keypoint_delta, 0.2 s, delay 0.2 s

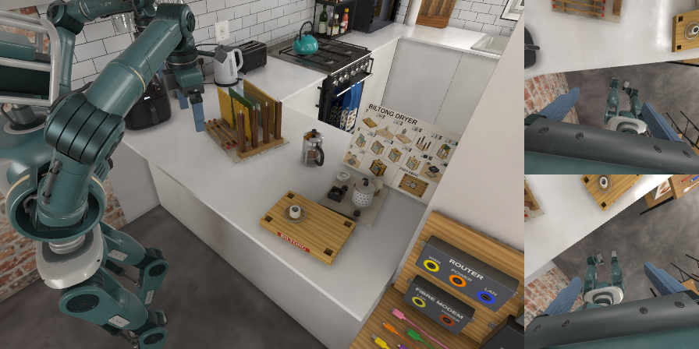R -171 377 666, 0 100 0, 48 0 -88, 110. L -344 397 1004, 0 100 0, 48 0 -88, 110. Base. Camera 899, 0 65 76, 100 0 0

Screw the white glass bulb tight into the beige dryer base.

R504501499499500500499501500 L504500499499501501499500501 B551453440
